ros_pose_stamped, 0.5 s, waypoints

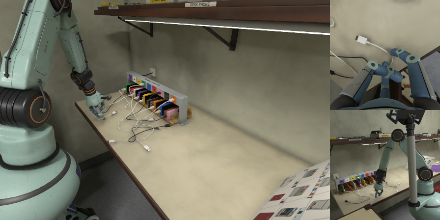R 297 275 29, 27 5 -96, -94 -18 -28, 34, tips 0 29 103, 22 11 150, -19 12 149. Base. Camera 7 -655 536, 55 70 -46, 79 -62 1
pose: {position: {x: 0.2968, y: 0.2746, z: 0.0293}, orientation: {x: -0.762, y: 0.632, z: -0.092, w: 0.106}}
gripper: {position: 0.0344}
thumb: {thumb_x: 0.0000, thumb_y: 0.0289, thumb_z: 0.1026}
index: {index_x: 0.0217, index_y: 0.0109, index_z: 0.1496}
middle: {middle_x: -0.0192, middle_y: 0.0117, middle_z: 0.1488}
base: {forward: 0.0000, left: 0.0000, turn_left: 0.000}

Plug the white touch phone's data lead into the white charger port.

pose: {position: {x: 0.3147, y: 0.2743, z: 0.0464}, orientation: {x: -0.769, y: 0.604, z: -0.147, w: 0.146}}
gripper: {position: 0.0262}
thumb: {thumb_x: 0.0000, thumb_y: 0.0296, thumb_z: 0.1025}
index: {index_x: 0.0142, index_y: 0.0086, index_z: 0.1468}
middle: {middle_x: -0.0149, middle_y: 0.0087, middle_z: 0.1463}
base: {forward: -0.0001, left: 0.0001, turn_left: 0.000}
